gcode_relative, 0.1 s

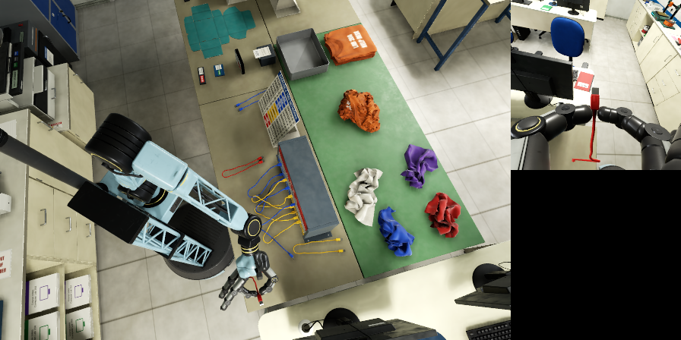R -81 -617 540, -63 -48 -61, -68 72 14, 6, tips 0 -17 158, 30 126 155, 0 12 161, -30 126 155. Camera -26 -639 1659, 30 22 -93, 48 -88 -5

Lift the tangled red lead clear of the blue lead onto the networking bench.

G91 G1 X-3.0 Y2.6 Z-0.1 A0.1 B0.0 C-0.6 S0.0
